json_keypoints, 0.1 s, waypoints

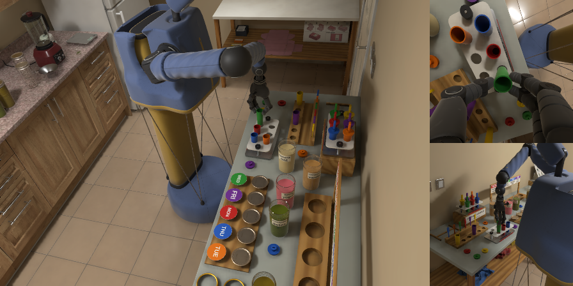R 491 20 170, -1 -1 -100, -98 21 1, 27, tips 0 -25 176, 15 25 177, -15 25 178. Base. Camera 1188 -1379 1397, -44 59 -68, 86 50 -11
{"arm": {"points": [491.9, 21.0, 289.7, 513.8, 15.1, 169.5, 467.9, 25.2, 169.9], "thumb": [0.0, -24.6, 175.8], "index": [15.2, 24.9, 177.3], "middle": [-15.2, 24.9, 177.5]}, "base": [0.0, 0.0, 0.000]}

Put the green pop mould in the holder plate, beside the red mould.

{"arm": {"points": [491.9, 20.2, 281.9, 507.5, 16.8, 161.8, 474.9, 23.8, 162.0], "thumb": [0.0, -13.1, 172.2], "index": [15.2, 16.2, 175.1], "middle": [-15.2, 14.4, 174.6]}, "base": [0.1, -0.6, 0.000]}
